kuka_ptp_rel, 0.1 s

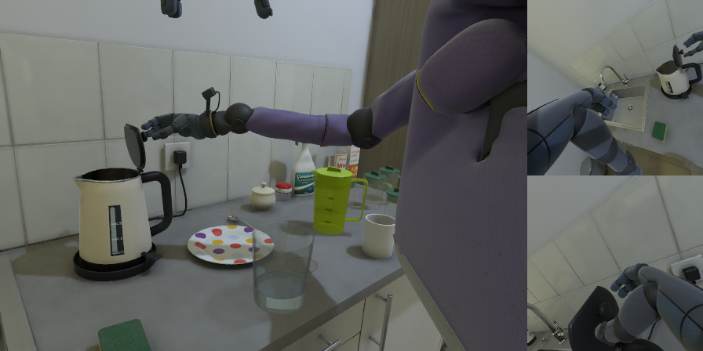R joints 33 40 -23 73 24 -21 97, 669 -415 300, 76 55 -35, 61 -79 5, 55, tips 17 5 106, 26 75 107, 7 75 107. L joints 110 7 -83 94 73 -96 86, 445 -41 507, 0 0 -100, -100 0 0, 83, tips 17 11 104, 26 -92 107, 7 -92 107. Torso joints 585. Camera 357 374 429, 6 -96 -26, -100 -8 5

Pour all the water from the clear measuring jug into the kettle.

R: PTP_REL {A1 -2.71, A2 2.66, A3 0.15, A4 3.03, A5 3.40, A6 1.66, A7 0.60}
R: GRIP(54.9)
